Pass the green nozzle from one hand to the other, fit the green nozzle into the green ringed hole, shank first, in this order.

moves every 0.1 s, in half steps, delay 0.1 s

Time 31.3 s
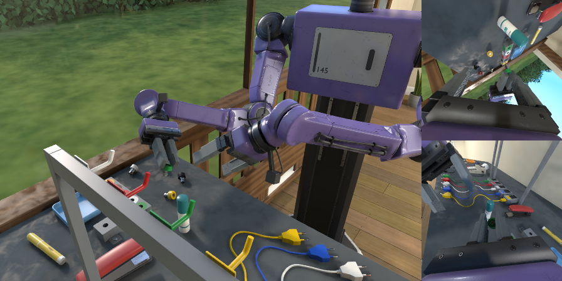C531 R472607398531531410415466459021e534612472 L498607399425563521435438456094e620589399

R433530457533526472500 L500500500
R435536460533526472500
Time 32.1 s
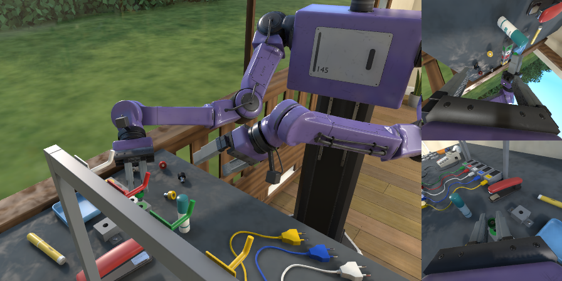C531 R456619388522550416403499474021e523598462 L498607399425563521435438456094e620589399

hold
hold
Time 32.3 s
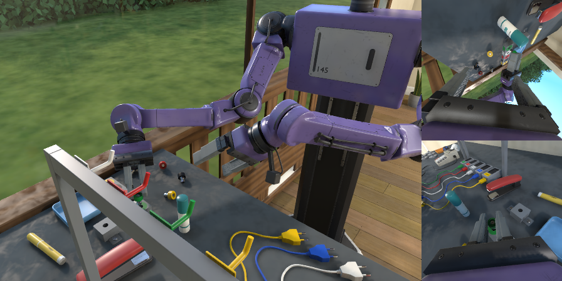C531 R455621387522550416403499474021e522598462 L498607399425563521435438456094e620589399

hold
R500500500
hold
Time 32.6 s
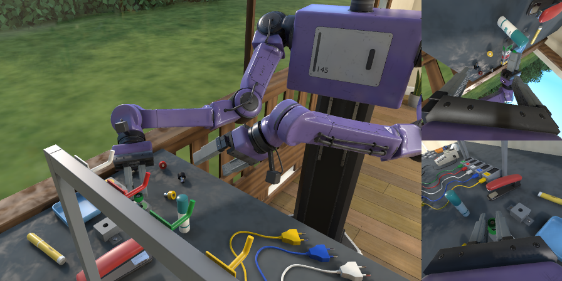C531 R456621387522550416403499474021e523598462 L498607399425563521435438456094e620589399

R500504500501500498500
R502506501
R502508501
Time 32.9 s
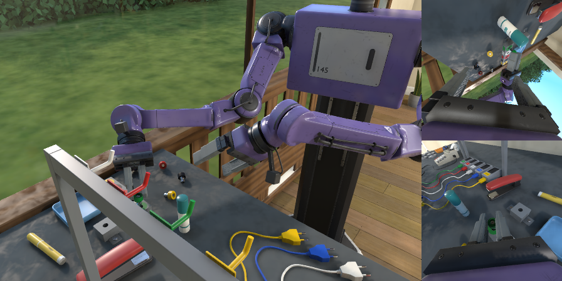C531 R456621387522550416403499474021e522598462 L498607399425563521435438456094e620589399

R502510501
R502510501
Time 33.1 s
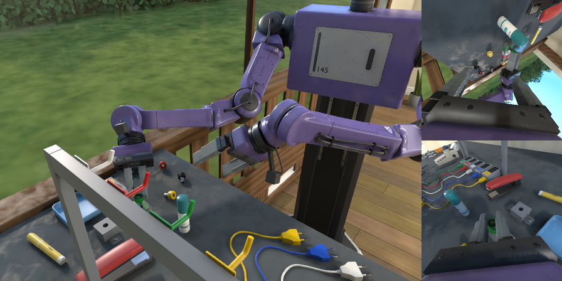C531 R456622387522550416403500474021e522598462 L498607399425563521435438456094e620589399

R502512501
R500512500
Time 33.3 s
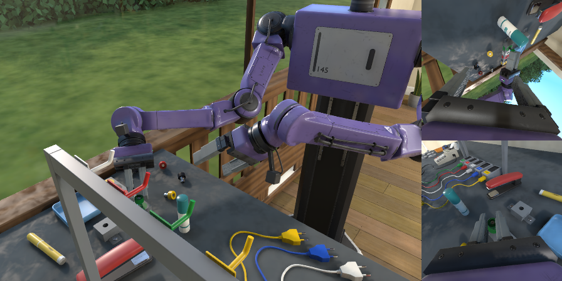C531 R456623387522550416403500474021e522598463 L498607399425563521435438456094e620589399

R500514500
R500516500
